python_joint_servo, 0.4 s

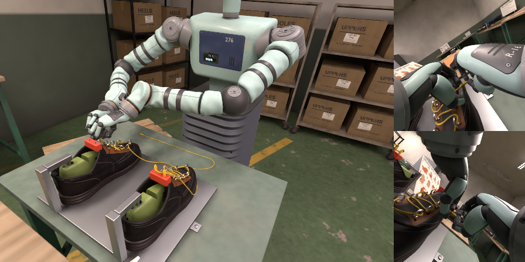R joints 28 52 -41 105 -25 -30 103, 574 -192 107, 66 31 -68, 69 12 72, 0, tips 15 33 90, 16 43 91, 6 38 53. L joints 71 2 -67 68 23 -77 116, 570 -172 104, 34 -28 -89, -94 -3 -35, 5, tips 14 -27 90, 15 -53 91, 6 -36 62. Torso joints 243. Base. Camera 927 361 491, -76 -41 -50, -50 86 6
right.servo_j([0.488, 0.906, -0.715, 1.837, -0.442, -0.519, 1.791])
right.gripper.move(0.000)
right.move_thumb(0.015, 0.033, 0.090)
right.move_index(0.016, 0.043, 0.091)
right.move_middle(0.006, 0.038, 0.053)
left.servo_j([1.234, 0.030, -1.162, 1.193, 0.402, -1.351, 2.028])
left.gripper.move(0.005)
left.move_thumb(0.014, -0.027, 0.090)
left.move_index(0.015, -0.053, 0.091)
left.move_middle(0.006, -0.036, 0.062)
torso.move(0.243)
base.move(0.000, 0.000, 0.000)

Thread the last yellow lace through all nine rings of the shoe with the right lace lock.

right.move_thumb(0.016, 0.040, 0.087)
right.move_index(0.017, 0.037, 0.088)
right.move_middle(0.006, 0.038, 0.054)
left.servo_j([1.236, 0.024, -1.165, 1.182, 0.398, -1.344, 2.026])
left.gripper.move(0.000)
left.move_thumb(0.014, -0.031, 0.090)
left.move_index(0.015, -0.048, 0.091)
